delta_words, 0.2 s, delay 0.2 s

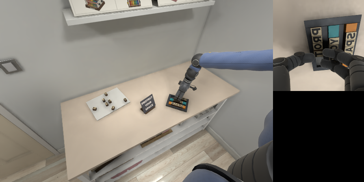R 352 771 711, -13 99 4, -54 -4 -84, 15, tips 0 -21 159, 15 19 161, -15 16 159. Camera 808, 0 70 71, 100 0 0

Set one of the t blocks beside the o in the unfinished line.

R down 5 near 1 tipaway 1 close 15t500503498i500495498m500500500
